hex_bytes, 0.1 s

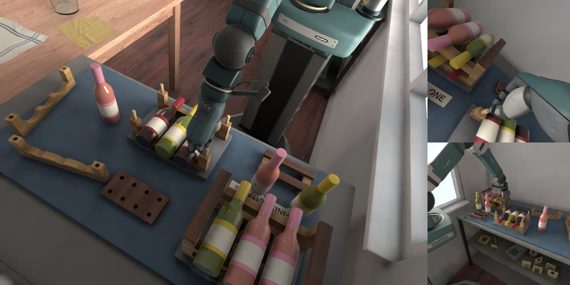R 39 471 325, 9 99 13, -55 16 -82, 0, tips 15 37 124, 16 55 126, 6 44 74. Base. Camera 1427, 11 81 58, 99 -13 0

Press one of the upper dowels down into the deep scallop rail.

800800800800800800FFF807816801800800800800800800800800800
